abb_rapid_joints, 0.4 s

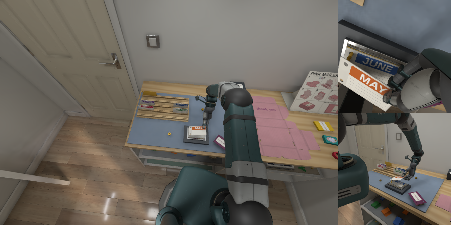R joints -20 72 66 86 21, 445 170 102, -97 -13 -19, 21 -23 -95, 0, tips 16 41 124, 22 53 125, 5 52 125. Torso joints 756. Base. Head 26 57. Camera 3 204 875, 48 24 -84, 44 -90 0
MoveAbsJ [-20.2,71.7,65.9,86.1,21.4], vmax, fine, tool0;
g_MoveTo 0.0;
Set_thumb [15.7,41.5,123.9];
Set_index [22.5,52.8,124.8];
Set_middle [4.8,52.5,125.4];
Set_torso [756.5];
Set_base [0.0,0.0,0.0];
Set_head [26.1,57.3];

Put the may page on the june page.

MoveAbsJ [-20.1,72.7,65.3,85.3,21.0], vmax, fine, tool0;
Set_thumb [17.2,59.7,116.5];
Set_index [19.6,42.2,119.9];
Set_middle [4.9,45.2,122.0];
Set_base [-0.1,0.0,0.0];
Set_head [26.0,57.3];
